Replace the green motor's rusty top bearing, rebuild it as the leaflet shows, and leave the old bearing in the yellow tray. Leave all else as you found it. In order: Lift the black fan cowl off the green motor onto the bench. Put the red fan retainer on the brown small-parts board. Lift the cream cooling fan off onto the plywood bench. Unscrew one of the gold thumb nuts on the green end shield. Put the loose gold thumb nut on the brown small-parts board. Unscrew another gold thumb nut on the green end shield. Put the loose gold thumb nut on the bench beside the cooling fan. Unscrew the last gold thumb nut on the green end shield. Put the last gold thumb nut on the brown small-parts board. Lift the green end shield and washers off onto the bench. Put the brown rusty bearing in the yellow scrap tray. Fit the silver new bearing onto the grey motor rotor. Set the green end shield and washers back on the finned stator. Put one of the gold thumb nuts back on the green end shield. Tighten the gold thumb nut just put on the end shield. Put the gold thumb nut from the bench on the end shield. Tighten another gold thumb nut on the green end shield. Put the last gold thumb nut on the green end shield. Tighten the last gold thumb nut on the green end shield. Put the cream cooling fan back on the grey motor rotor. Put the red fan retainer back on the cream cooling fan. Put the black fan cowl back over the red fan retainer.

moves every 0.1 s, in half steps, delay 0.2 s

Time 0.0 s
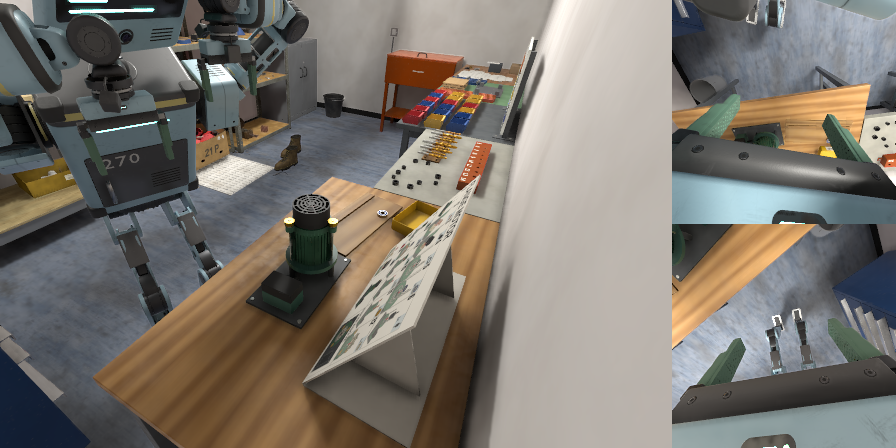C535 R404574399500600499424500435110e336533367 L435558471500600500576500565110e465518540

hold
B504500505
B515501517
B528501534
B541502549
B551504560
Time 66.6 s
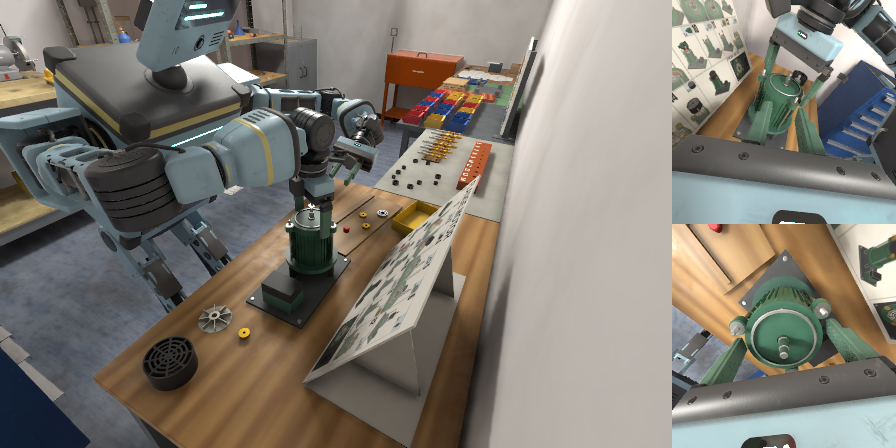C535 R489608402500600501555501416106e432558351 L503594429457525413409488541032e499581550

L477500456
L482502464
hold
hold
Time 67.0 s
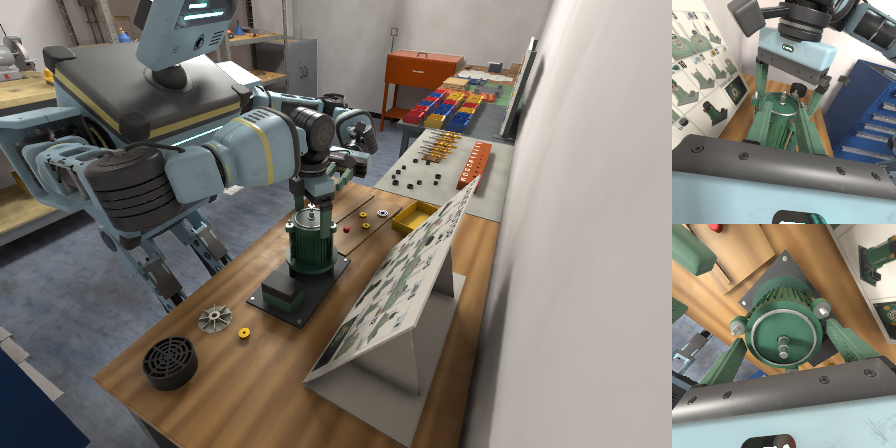C535 R489608401500600501555501416106e432558351 L498593419456518412410500544032e501587543

hold
L500500500
R500500500500500500474 L496500494500500500468
L490500483
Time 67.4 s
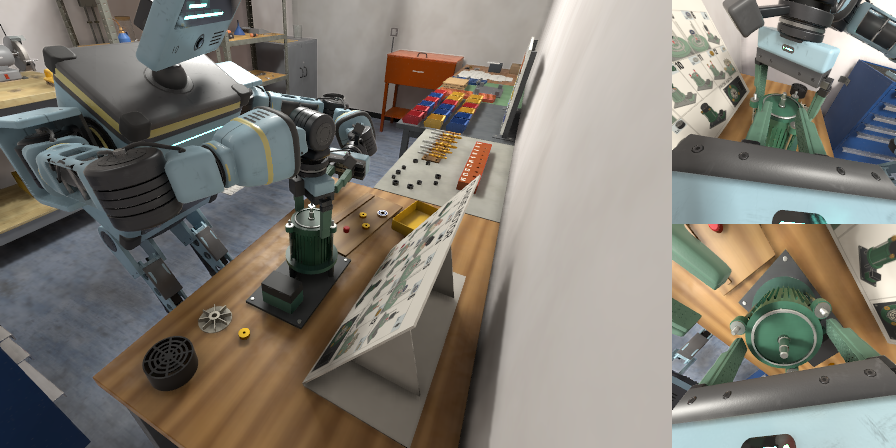C535 R489608402500600501555501416106e432558351 L498593418456518412410500544032e501587542

L485502474
L483502469
L483502469
L483500467
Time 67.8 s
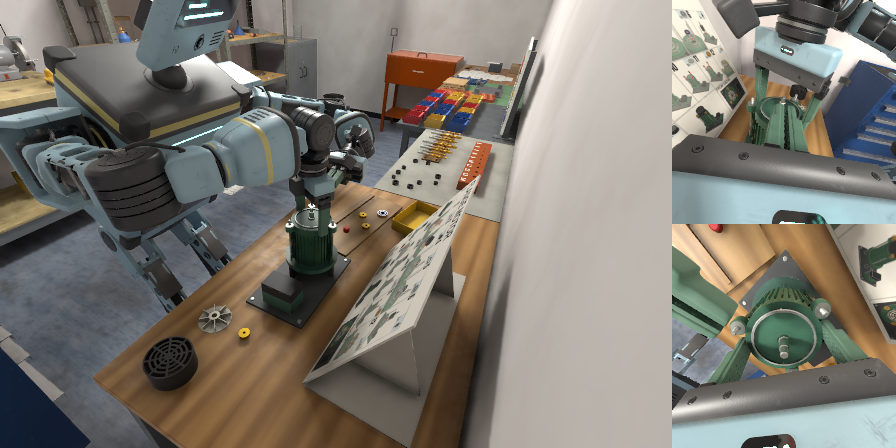C535 R489608402500600501555501416091e432558351 L495593414456518412410500544000e502587539

L483502467
L483502467
L483502469
L484502470
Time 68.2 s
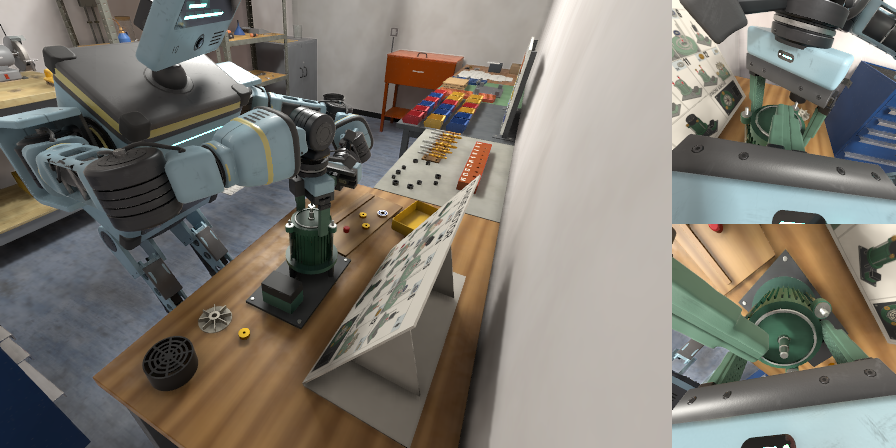C535 R489608402500600501555501416091e432558351 L491594407456518412410500544000e504588533

L485504472
L492510482
L497516492
L501522498
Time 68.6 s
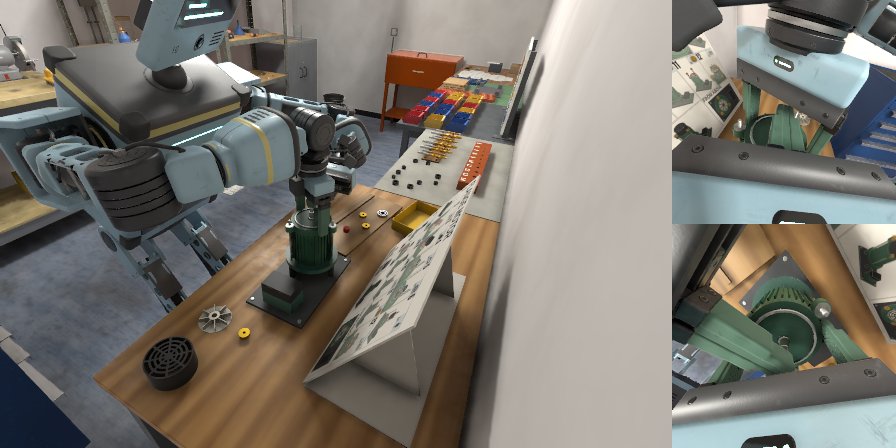C535 R489608402500600501555501416091e432558351 L488594401456518412410500544000e506588527

L500528500
hold
hold
R502494501
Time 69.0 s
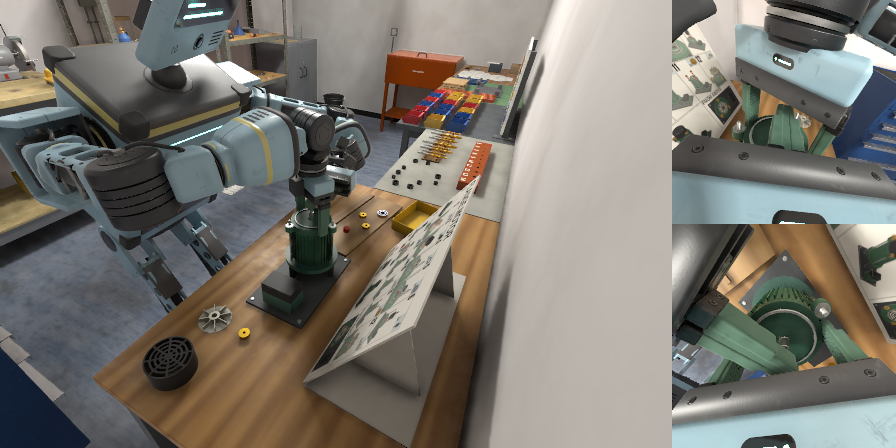C535 R489608401500600501555501416091e432558351 L488595400457515411410501544000e506590526

R502488501
R500480500
R502474501
R502472501
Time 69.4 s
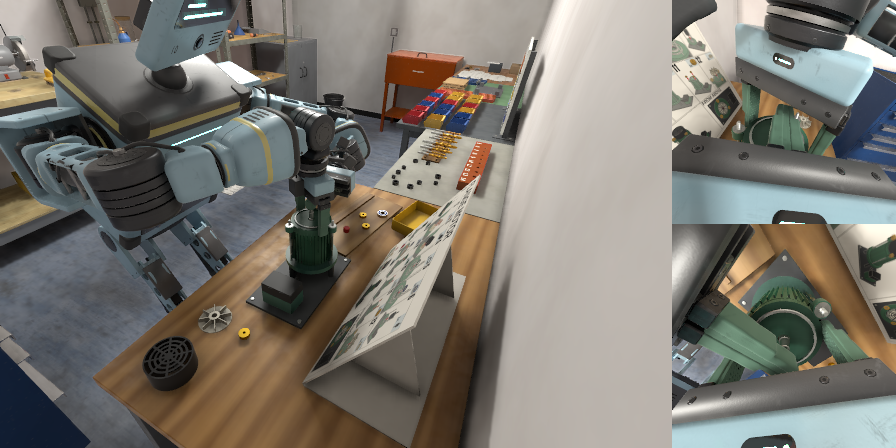C535 R489608401500600500555500416091e432558351 L488595400457515411410501544000e506590526

R500476500
R501492498
L502526501
hold
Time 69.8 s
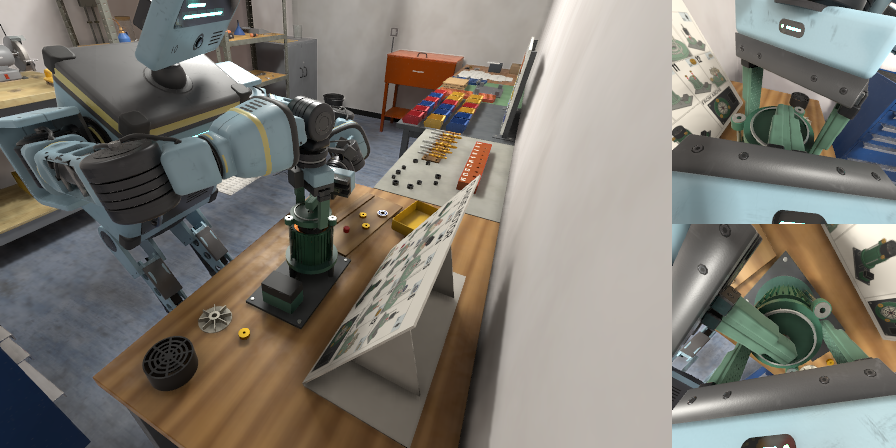C535 R489603402500600500555500416091e432555351 L488595400457515411410501544000e505590526

hold
L504508502
L507490505e507468505
L514484523
L522484546
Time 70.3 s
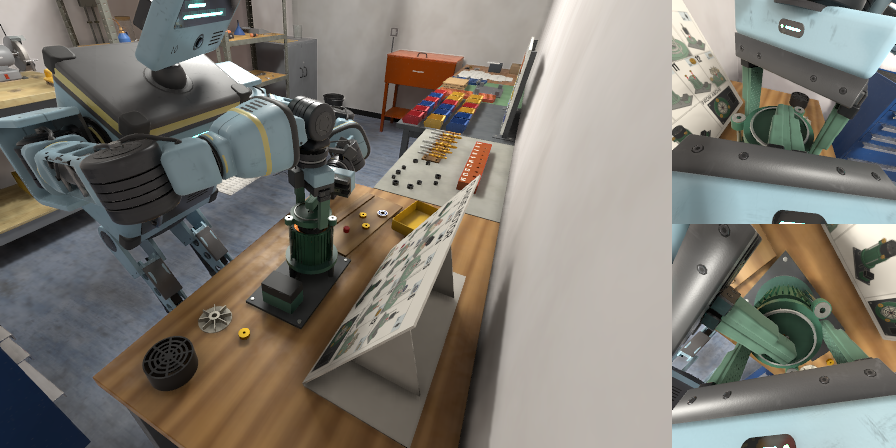C535 R489603402500600501555501416091e432555351 L488595400456516411410501544000e506590526

L535492573
L542494587
L538496576
R499498502 L525498554506500502500
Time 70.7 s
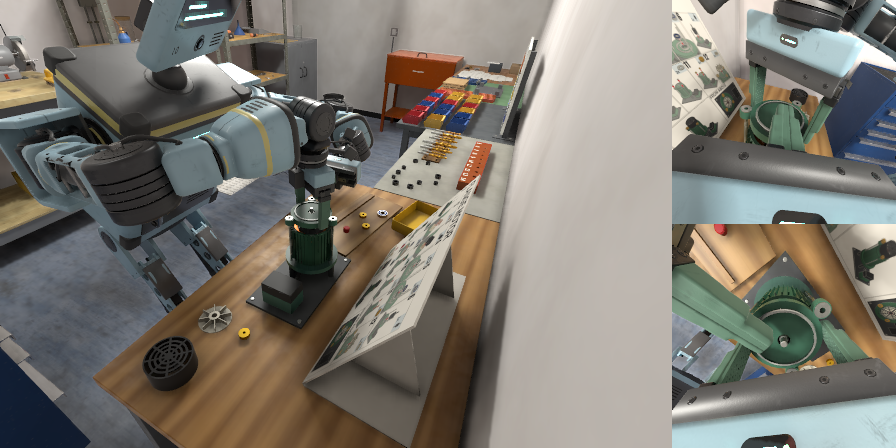C535 R489603401500600501555501416091e432556351 L493592409457518412410500544000e504587535

R498488499 L518502536522496515500
R500476500 L513502525540490529500
R500464500 L512506522555482540500e503432508
R500454500 L510508524563476546500e504424502
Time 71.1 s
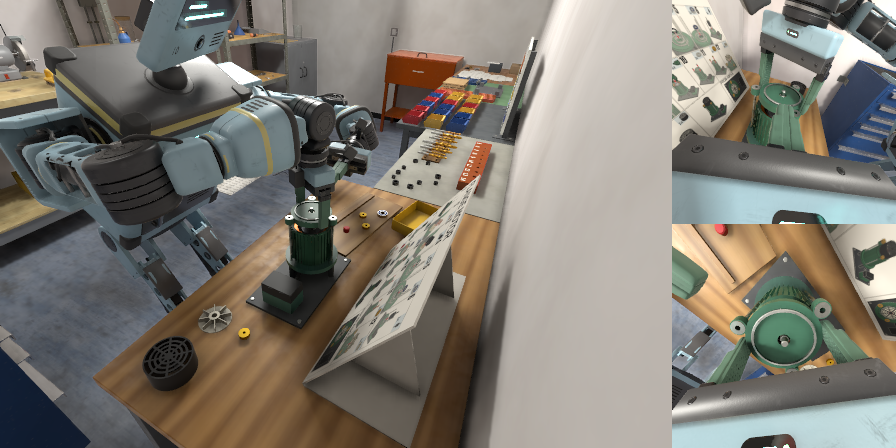C535 R489602402500600501555501416091e432555351 L499592423457522412410493543000e501584545

R497448497500502500500 L512506524565468546500e502428501
R495450491500504500500e497490501 L512506524566462545500e500432494
R492458477500508500500e488478493 L511504526565458542500e500430489
R489470463500510500500e474474479 L513500525564454539500
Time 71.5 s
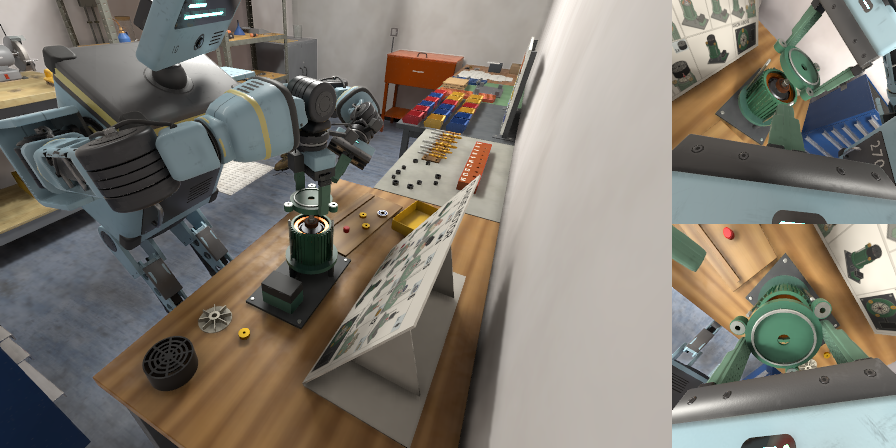C535 R489593401500600501554501416091e432551352 L502593428461547421414451513000e501569546

R486490451500512500500 L512504524563448537500
R484496446500512500500 L512500524560444533500
R482500445500512500500 L513500527558440528500
R482500445500512500500 L513498527555436523500
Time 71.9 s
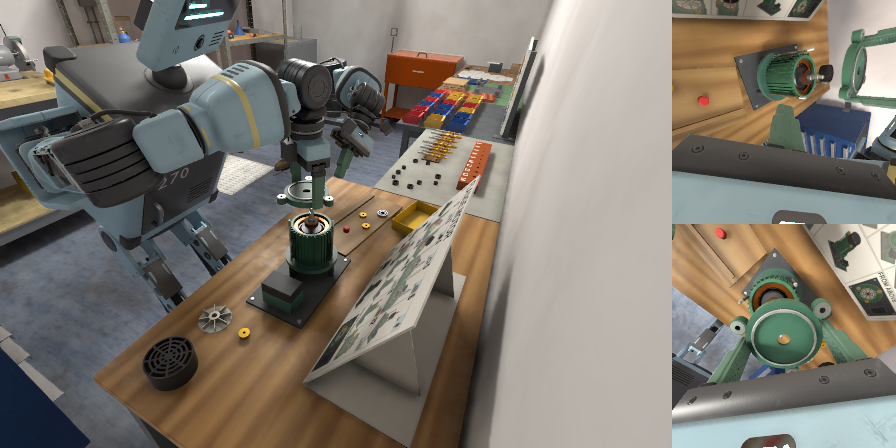C535 R487587394500600501548500412091e428547348 L505594434469571437437435457000e501555543

R482498445499512502500 L513496527552434520500
R481498442499514502500 L513496527551430517500e496460468
R483500443500514500500 L513494527549428512500e500476468
R482500445500512500500 L513494527548426505500e503482467
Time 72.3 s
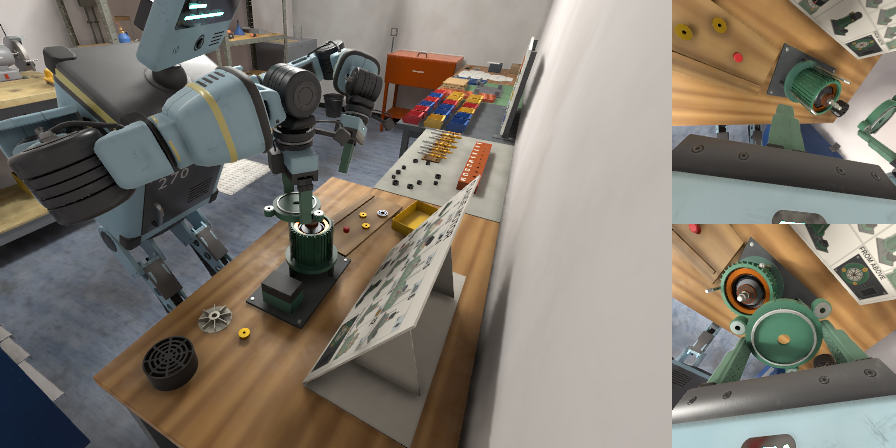C535 R483587382500600501540501408091e421549341 L508593440480589458480455413000e499542537

R482498445500512500500 L513492527544424499500e505488467
R482498445500512500500 L513490527539426495500e501482466
R482500445500512500500 L512490524530438495500e503490473
R482500445500512500500 L511490522522456494500e502496484
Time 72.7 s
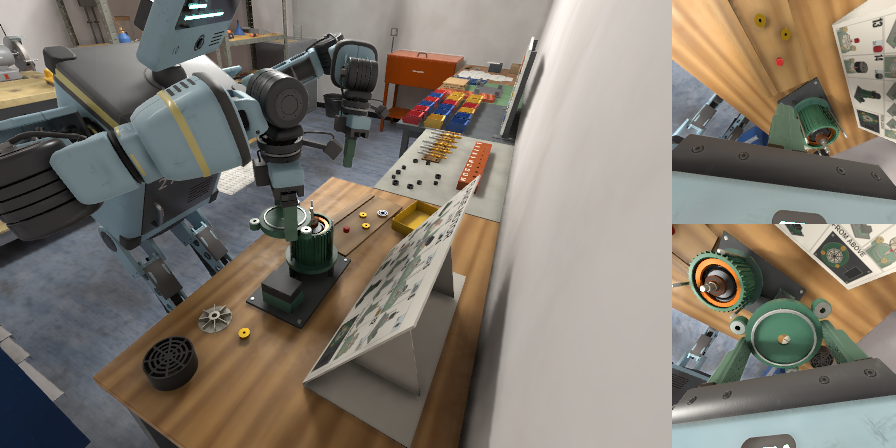C535 R479586370500600501530501405091e414550334 L511591446493598484534488407000e500538530

R482500445500512500500 L507496514512478496500
R482500445500512500500 L503498503503494499500
R482502445500512500500
R484506446498512499500
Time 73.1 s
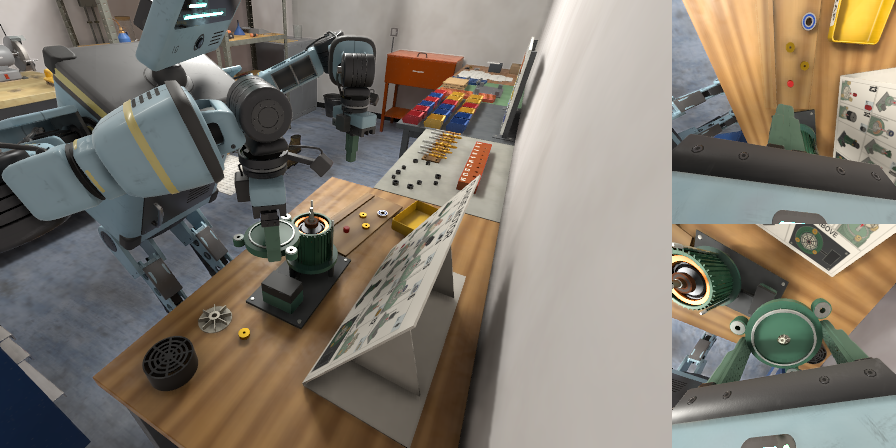C535 R475587357500600501522501402091e406551329 L513590450500600500563500423000e500536526

R484510446498512499500e468502484
R484514446500512500500
R483520447500514500500
R484526450500514500500
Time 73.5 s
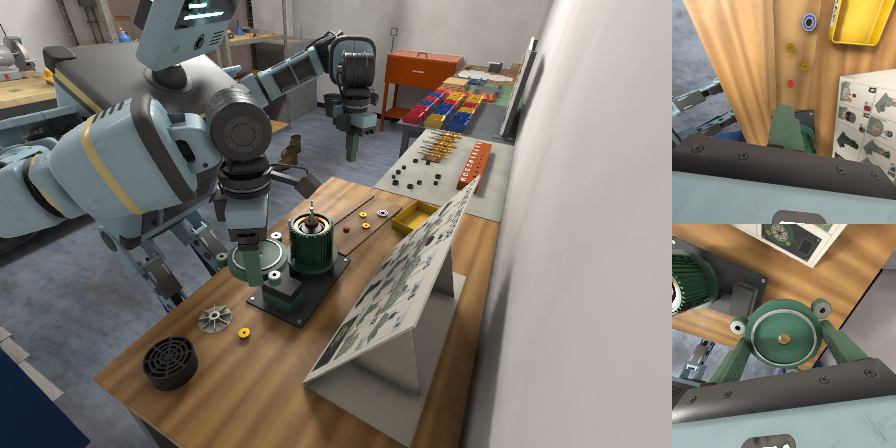C535 R471588345500600500513500401091e400552325 L513590450500600500564500423000e500536527

R486532455500512500500
R486536460500512500500
R489540465499512502500
R491542470500512500500
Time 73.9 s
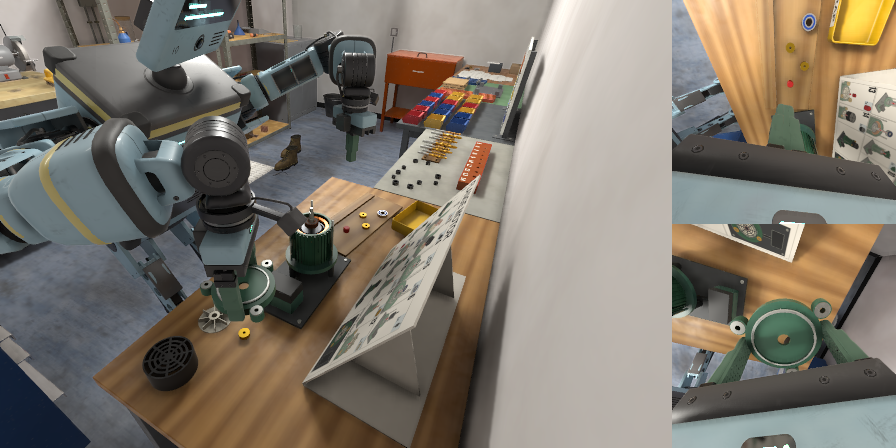C535 R468594334500600501503501400091e394556322 L513589450500600500563500423000e500536527

R492544477500512500500
R494542482500512500500
R495542485500512500500
R496544488500512500500
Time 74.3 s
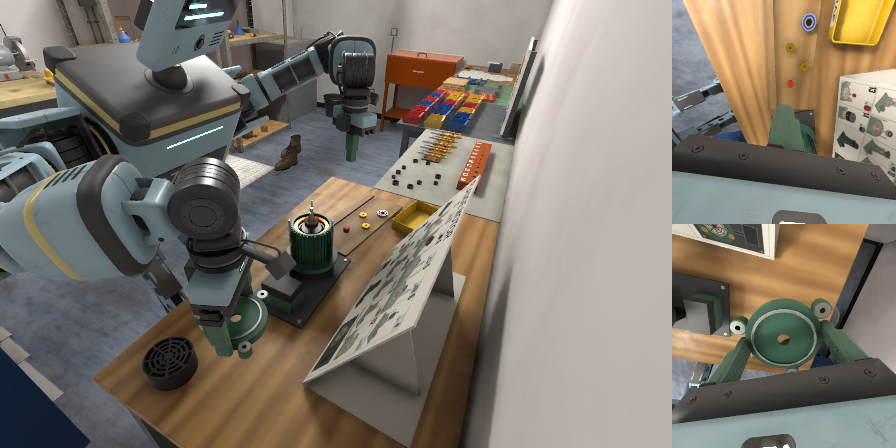C535 R465604328500600501493501400091e390560320 L513590450499600500563500423000e500536527

R497546492500512500500
R498546495500512500500e493514497
R500546496500514500500e496508498
R499544497498514499500e496510498
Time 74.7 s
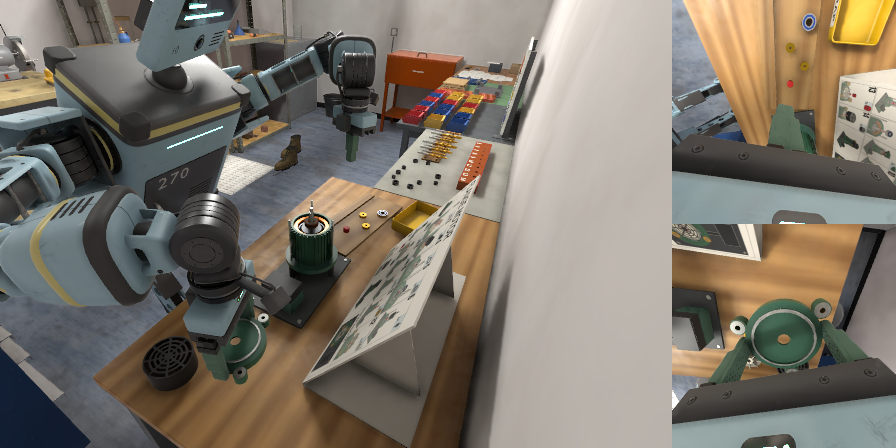C535 R464613325500600501484501401091e388565319 L513590450499600500563500423000e500536527

R499544497498512499500e496516498
R500546500500512500500
R502546501500512500500
R500548500500512500500
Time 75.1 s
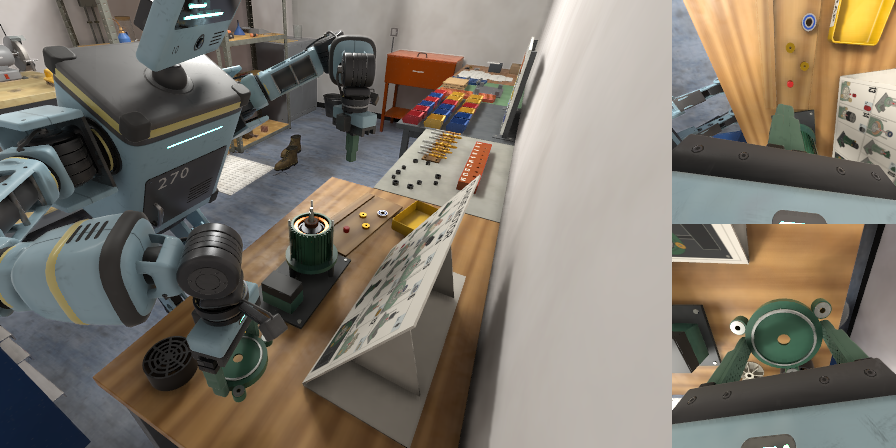C535 R464624325500600500475500403091e388568319 L513590450499600500563500423000e500536527

R500544500500510500500
R500544500500508500500
R500540500
R500532500
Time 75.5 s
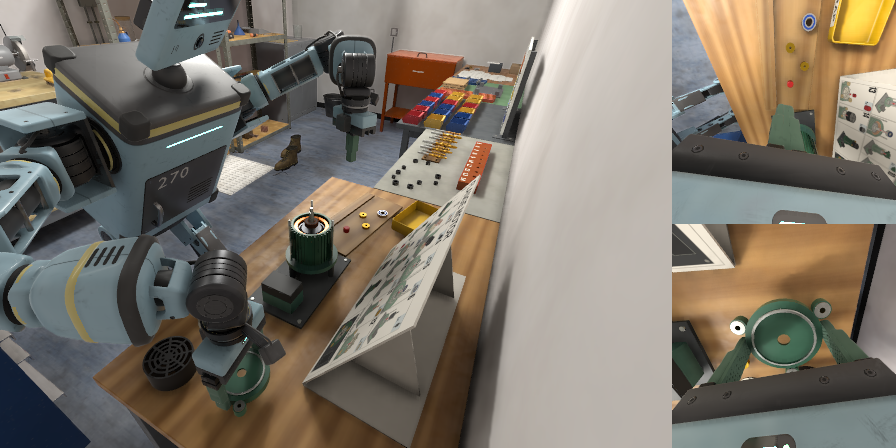C535 R464634324500600500466500406091e388572319 L513590450499600500563500423000e500536527

R500518500
hold
hold
R499506502 L488500478500500500540
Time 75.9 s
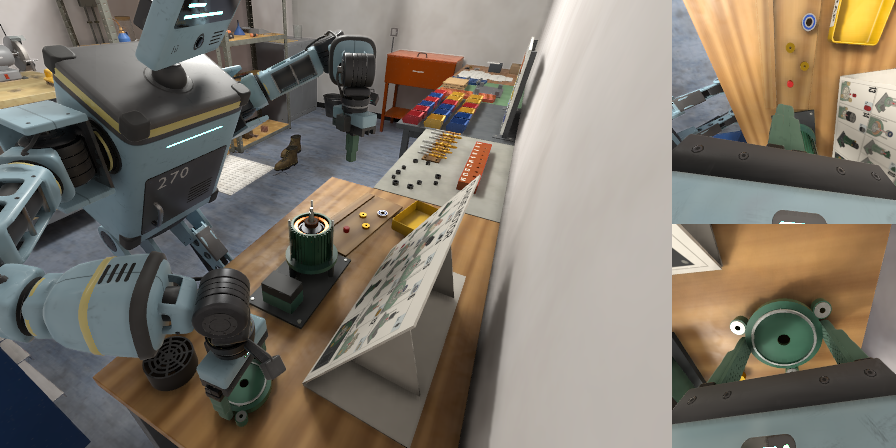C535 R464641324500600500465500407091e389575319 L513590450499600500563500423000e500536527

R500514500 L474500448500500500540
R500518500 L459500416500500500538
R500514500 L449500394
R500508500 L442500383
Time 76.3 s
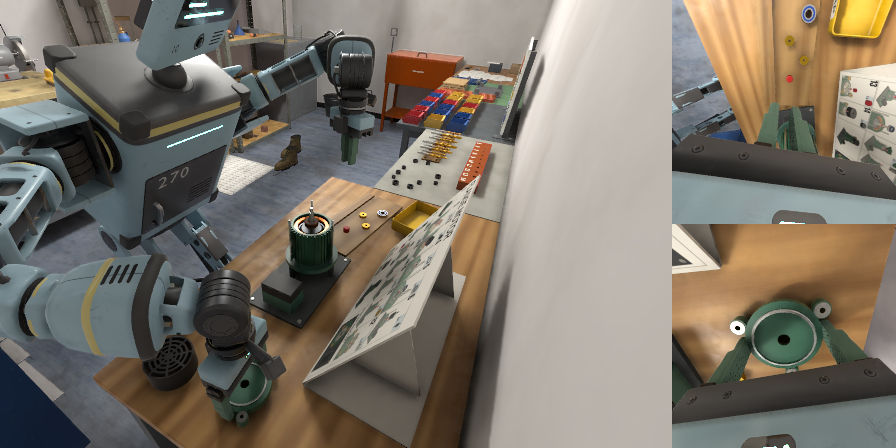C535 R464643325500600500465500406091e389576319 L511589445500600500563500423022e500535522

L441498380e481486384
L444502384e473490387
L449506394
L462530424499500502500
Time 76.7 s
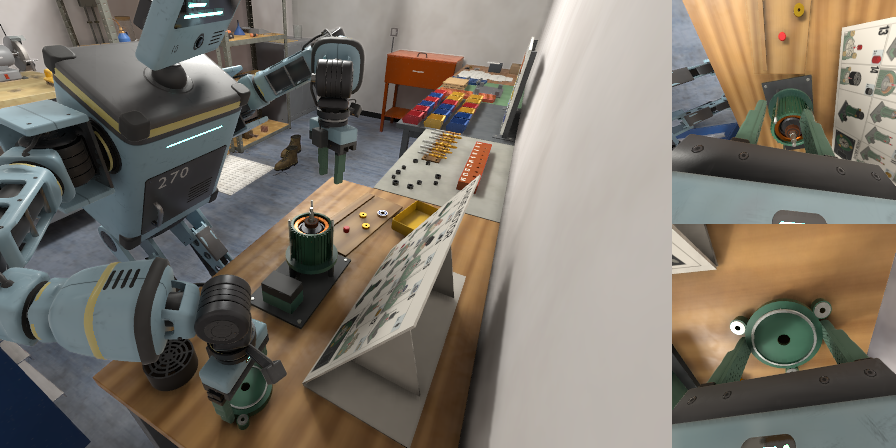C535 R464644325500600500465501406091e389577319 L499589421500600500564500423046e499532498

L480556455
L494562482
L500550496
L500530500
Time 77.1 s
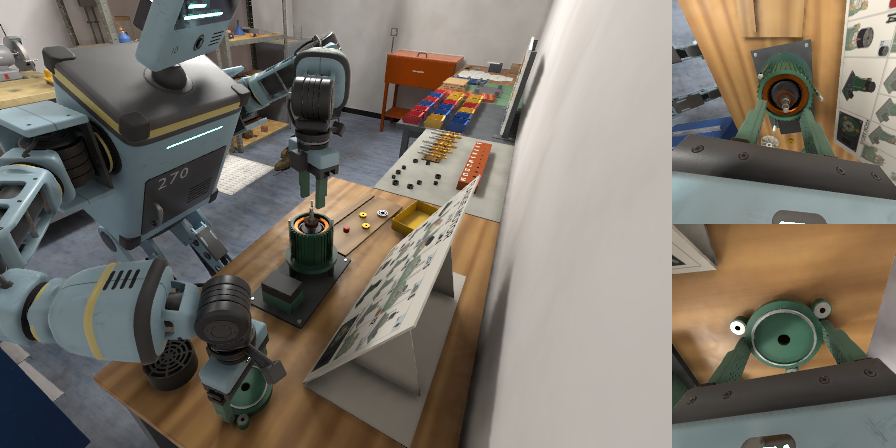C535 R464644325500600500465501406091e389577319 L490596403499600500564501423046e495535480

hold
hold
hold
R500500500
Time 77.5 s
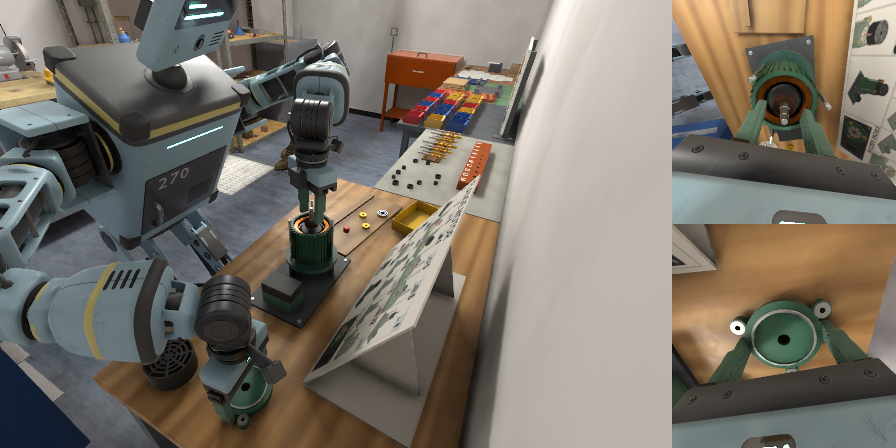C535 R464644325501600500465501406091e389577319 L490603403499600500564500423046e496538479

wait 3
R500500500500500500515
R500502500
R498502499
hold
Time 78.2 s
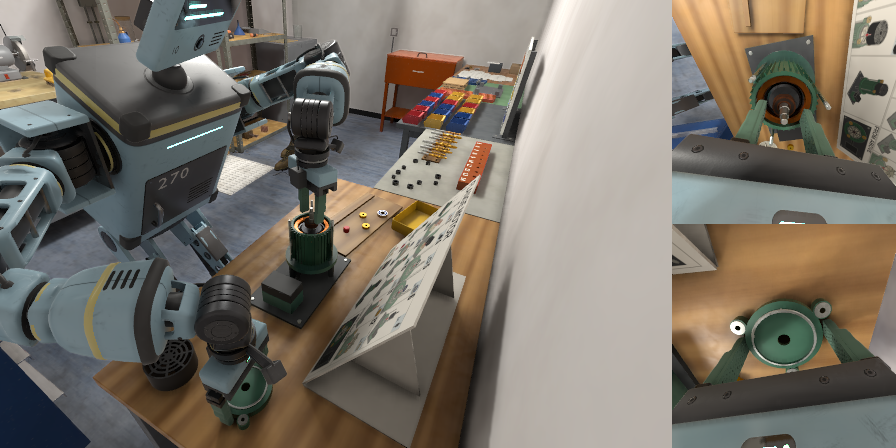C535 R464644325501600500465501406105e389577319 L490603403499600500564500423046e496538479

R498496499 L500504500
R500480500 L500514500
R500458500 L500522500
R502438501503506497500 L500522500
R502426505509518493500 L500518500
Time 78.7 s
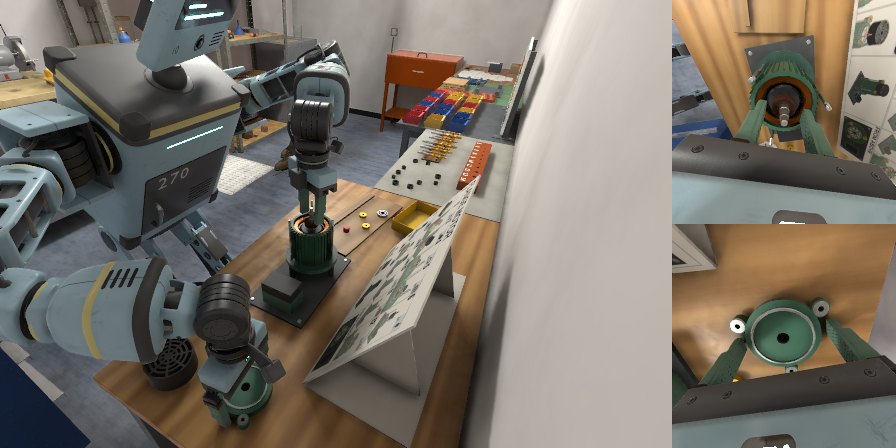C535 R464643325500600500465500406106e389576319 L490604403499600500564500423046e496539479

R502424512518536484500 L500510500
R504426521527552477500
R503430534536562476500
R504434547543564479500e445492492
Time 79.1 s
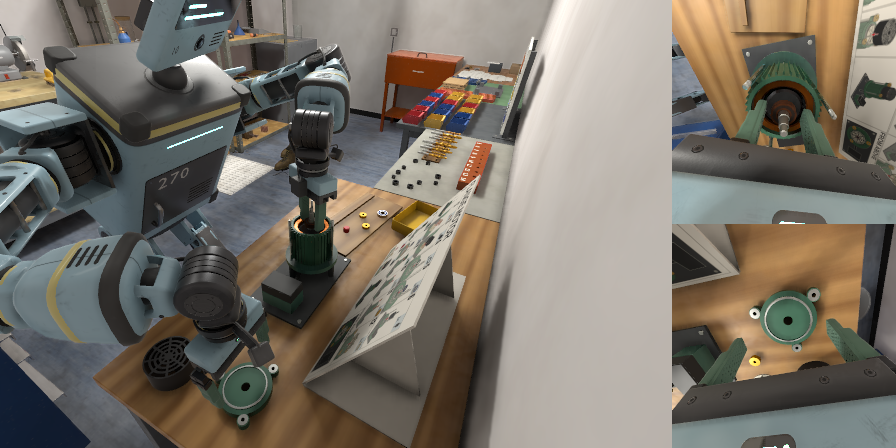C535 R465628326508599507452510413106e384572318 L490608403499600500564500423046e497540479

R504444558547562481500e444496494
R503452566551560482500e443502496
R499462571556558486500
R497466575560554492500
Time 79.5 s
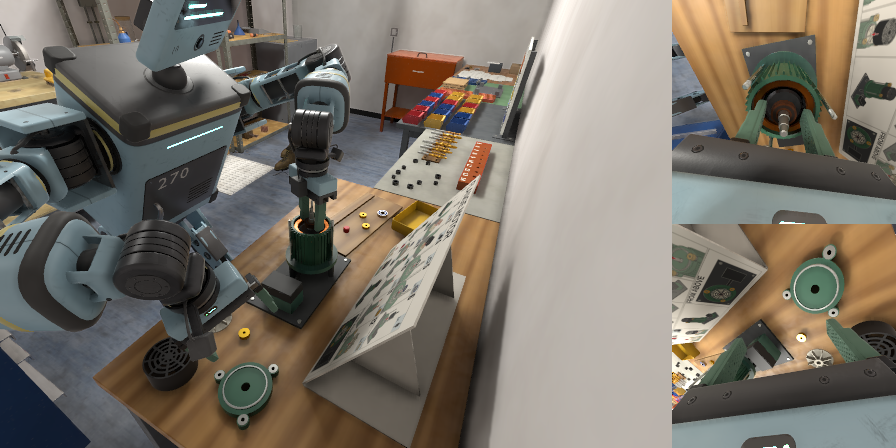C535 R466614336532591526423541451106e372570316 L490608403499600500564500423046e497540479

R499468575563550494500
R499470575564548496500
R497470575568544498500
R496468576572538499500
